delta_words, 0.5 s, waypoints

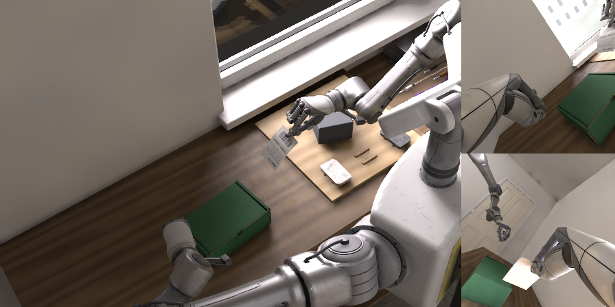R 50 1399 1281, -73 57 -37, -51 -82 -26, 0, tips 17 42 134, 19 54 135, 7 49 68, -11 47 60. L -244 1416 950, -16 90 41, 31 44 -84, 0, tips 17 -44 134, 25 -55 135, 7 -53 135, -11 -44 65. Base. Camera 2383, -6 75 66, 100 8 0

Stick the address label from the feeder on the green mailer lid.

R left 93 down 3 near 84 ccw 7 open 1t502513495i501488496m500499501r500500500 L left 12 down 16 away 28 tipnear 4 cw 4 tipright 1t500497499i499503499m500501499r500500500 B500500500
